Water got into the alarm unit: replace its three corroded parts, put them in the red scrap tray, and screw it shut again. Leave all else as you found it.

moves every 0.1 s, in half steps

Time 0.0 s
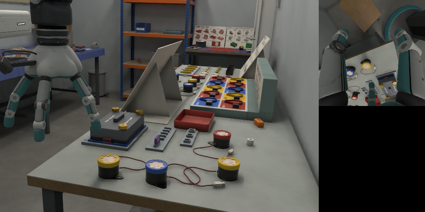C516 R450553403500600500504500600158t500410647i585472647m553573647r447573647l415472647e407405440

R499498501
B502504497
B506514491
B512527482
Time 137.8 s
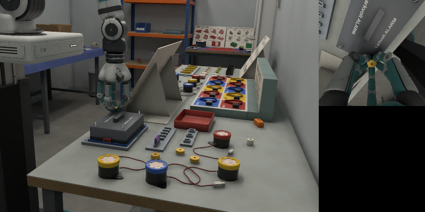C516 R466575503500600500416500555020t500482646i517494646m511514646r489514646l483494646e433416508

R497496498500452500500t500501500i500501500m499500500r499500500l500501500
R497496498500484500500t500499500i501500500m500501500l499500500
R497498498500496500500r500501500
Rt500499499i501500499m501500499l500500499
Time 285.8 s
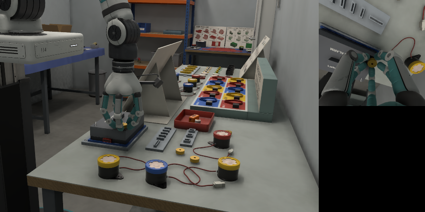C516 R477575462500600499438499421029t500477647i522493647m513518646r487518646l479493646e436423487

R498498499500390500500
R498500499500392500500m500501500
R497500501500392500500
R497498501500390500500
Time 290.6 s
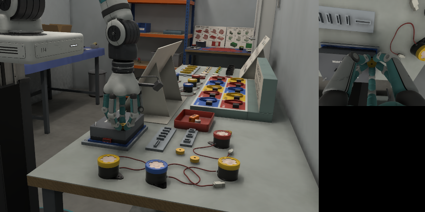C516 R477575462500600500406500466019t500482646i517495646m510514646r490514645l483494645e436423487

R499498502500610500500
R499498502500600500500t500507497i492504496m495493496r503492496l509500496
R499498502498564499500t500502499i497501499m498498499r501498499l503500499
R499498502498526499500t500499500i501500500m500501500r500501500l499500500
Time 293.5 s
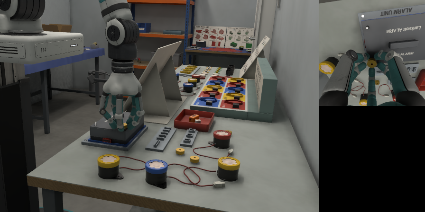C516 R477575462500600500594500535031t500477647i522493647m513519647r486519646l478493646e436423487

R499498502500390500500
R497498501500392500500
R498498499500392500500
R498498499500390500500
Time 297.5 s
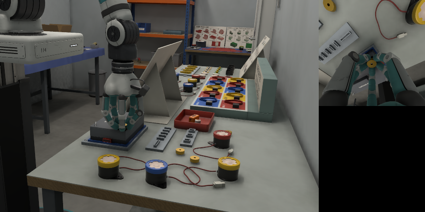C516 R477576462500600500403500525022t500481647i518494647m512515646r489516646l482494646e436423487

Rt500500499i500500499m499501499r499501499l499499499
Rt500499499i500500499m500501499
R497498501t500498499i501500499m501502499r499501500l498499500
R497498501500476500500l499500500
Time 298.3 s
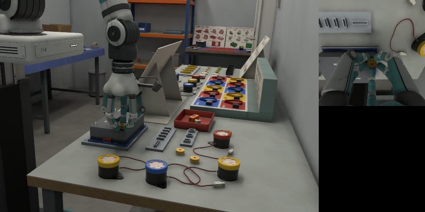C516 R477576462500600500410500456027t500478645i520494646m512518646r488517645l481494645e436423487

R500498500500390500500
R500498500500390500500
R498498499500390500500m501500500
R497498501500390500500t500499501i502499501m501501501r499501501l498500501
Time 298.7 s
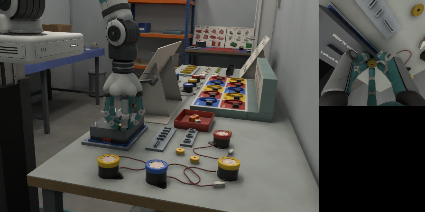C516 R477575462500600500470500405027t500478645i520494646m512518646r488517645l481494645e436423487

R497498501500392500500
R497500501500392500500m501501501r499502501l497499501
R498500499500390500500i501499500
R498498499500390500500r499501501
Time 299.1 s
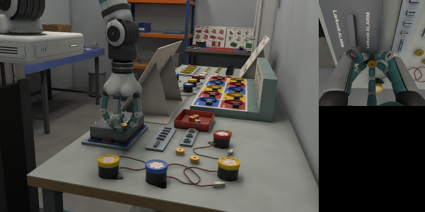C516 R477576462500600500548500412030t500477646i522493647m513519647r487519646l478493646e436423487

R498498499499390502500
R497498501499390502500
R499498502500390500500
R500498500500392500500
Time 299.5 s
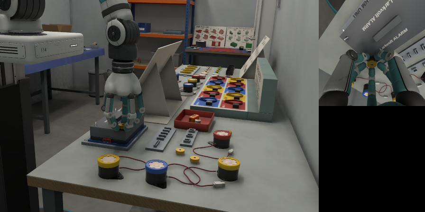C516 R477575462500600500597500474030t500477646i522493647m513519647r486519647l478493646e436423487

R498498499500392500500
R497498501500390500500t500499500
R497498501500390500500
R498498499500390500500
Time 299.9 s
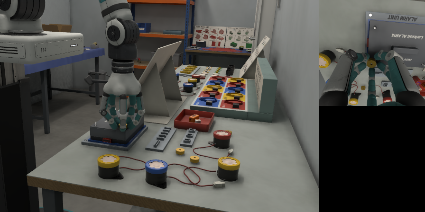C516 R477575462500600500586500551031t500476646i522493647m513519647r486519647l478493646e436423487

R498498499500390500500
R497498501499392502500
R497498501499392502500
R500498500500390500500
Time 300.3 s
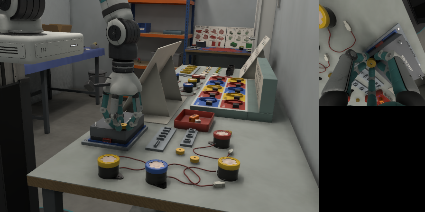C516 R477575462500600500523500597031t500476646i522493647m513519647r486519647l478493646e436423487

R498500499500390500500t500502500i498501500m499498500r502498500l502501500
R497500501500390500500t500504500i495501500m497496500r503496500l504501500
R497498501500406500500t500504500m497496500r503496500
R498498499500448500500t500504500i495502500m498496500r503496500l504501500
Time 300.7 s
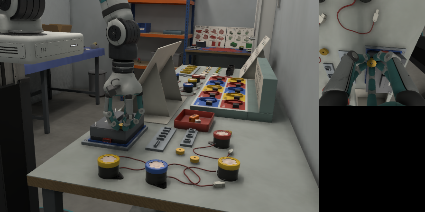C516 R477575462500600500453500588023t500479647i519494647m511515647r489516647l481493646e436423487

R498498499500500500500t500501500i498501499m499498499r501498499l501501500
R499498502501554498500t500504497i493502495m496494495r505493495l507503496
R499500502499592497500t500508495i488503492m492489492r508489492l512504493
R498498499498606499500t500510495i486505492m491489492r508488492l513504492
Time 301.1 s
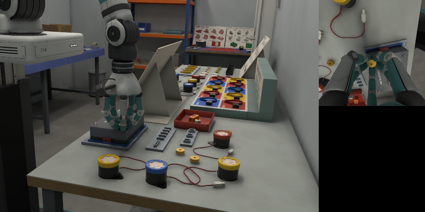C516 R477576462500600499495501600020t500481646i517494645m510513645r491514646l482495645e436423487

R498496499500608500500i488505493m491491493
R498498499501608498500
R497498501501608498500l512503494
R497496501500610500500i488503494
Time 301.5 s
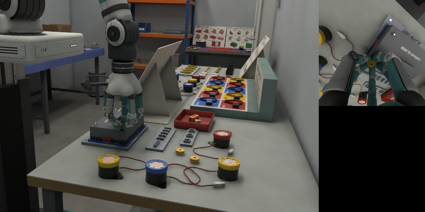C516 R477575462500600500568500573019t500481646i517495645m510514645r490514646l483494645e436423487

R497498501500610500500
R497498501500608500500
R497498501501608498500
R497498501501608498500
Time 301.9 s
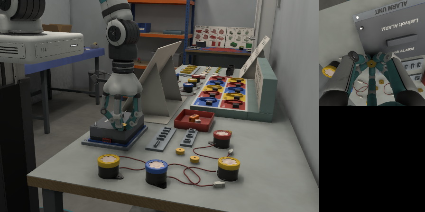C516 R477576462500600499600500503019t500481646i517495645m509514645r490514646l483494646e436423487

R497498501501608498500m493490494r506488493l513504493
R497498501502608501500
R497498501502608501500
R497498501500608500500
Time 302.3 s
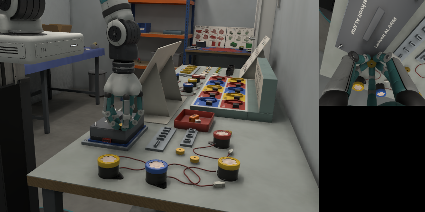C516 R477576461500600500572500431019t500481646i517495645m510514646r490514646l483494645e436423487

R496498502499608497500
R496498502501608498500
R496498502500610500500
R498498503500610500500
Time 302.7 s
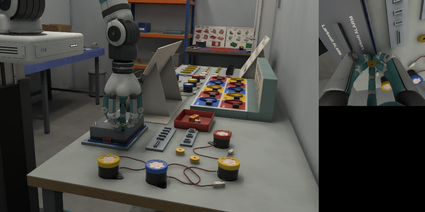C516 R477576461500600499500499400020t500482646i517495646m510514646r490514646l483495645e436423487

R498498503501608498500
R496498502501608498500
R497498501500608500500
R499498502500608500500
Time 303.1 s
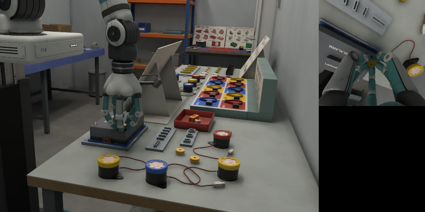C516 R477576461500600500429500430019t500482646i517495646m510514646r490514646l483494645e436423487

R499498502500608500500t500508495i487502493l512503493
R499498502501608498500
R499498502501608498500
R499498502500604500500t500507497i490502495m493492495r505490494l509503495
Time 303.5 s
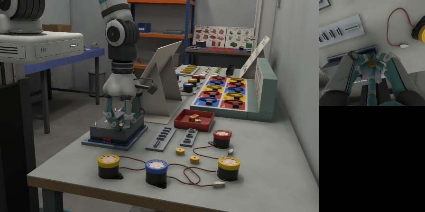C516 R477576462500600500400500501019t500481645i517494646m510513646r490514646l483494645e436423486

R499498502500572500500t500503499i496501498m497497498r502496498l504501498
R499498502500534500500t500501500i500501500m500501500r500501500l500501500
Rt500500499i501500500m500501500r499501500l499500500
Rt500499500m500501500
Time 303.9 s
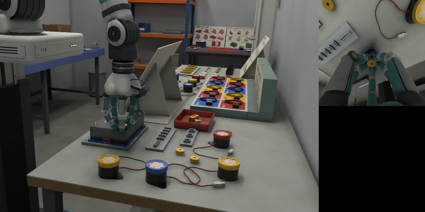C516 R477576462500600500403500525023t500480646i519494646m512515646r489516646l481494646e436423487

Ri501500500m500501500r499500500l499499500
Rt500499500m501501500r499501500l499499500
R500498500498496499500t500499499i501500499m501501499
R498498499498460499500
R497498501500418500500
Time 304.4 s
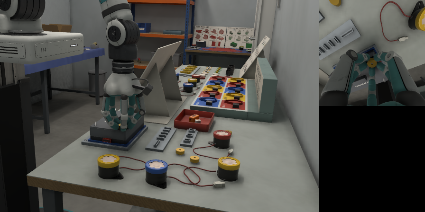C516 R477576462500600499400500505026t500478645i520494645m512516645r489517646l481493646e436423487

R497498501500396500500t500501500
R498498499500392500500
R498498499500390500500
R498500499500390500500
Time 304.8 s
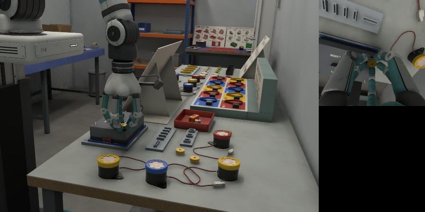C516 R477575462500600500427500432025t500479645i520494645m513516645r488517646l481493646e436423487

R499500502500390500500t500499501i501499501m501501501r499501500l499500500
R497498501499390502500t500498501m501502501r498502500l498500500
R497498501499392502500
R498498499500392500500i501500500
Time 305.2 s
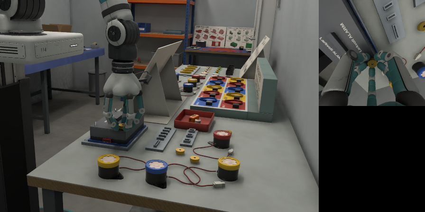C516 R477576462500600499498499400029t500478646i521493646m513518646r487518646l479493646e436423487

R498498499502390501500t500499500i501500500l499499500
R498498499500390500500m500501500l499499500
R499500502500390500500l499499501
R499500502500392500500l499500501
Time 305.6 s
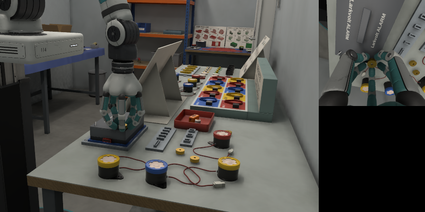C516 R477576462500600500563500423030t500477646i522493646m513519646r487519646l478493646e436423487

R498498499500392500500
R498498499500390500500
R497498501499390502500
R497498501499390502500
